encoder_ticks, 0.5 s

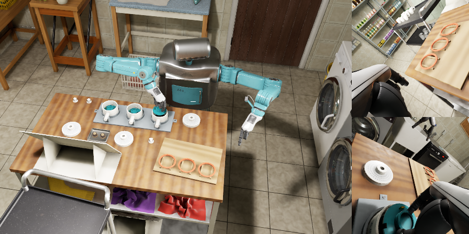R joints 145 58 -96 134 100 -61 31, 452 -128 97, 0 0 -100, 65 76 0, 20, tips 15 23 124, 15 70 125, 6 45 62. L joints 134 60 -86 82 99 -77 -1, 641 348 153, 0 0 -100, -90 43 0, 71, tips 15 12 123, 15 -105 124, 7 -44 74. Torso joints 85. Base. Camera 1784 138 1418, -69 -9 -72, -15 99 2
3697,2703,959,3573,3189,1350,2405,20,15,23,124,15,70,125,6,45,62,3568,2729,1072,2984,3177,1168,2038,71,15,12,123,15,-105,124,7,-44,74,85,0,0,2048

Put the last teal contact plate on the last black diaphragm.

3720,2666,948,3623,3090,1321,2476,5,17,43,119,18,50,120,6,45,62,3568,2729,1072,2984,3177,1168,2038,71,15,12,124,15,-106,124,7,-44,73,85,0,0,2048
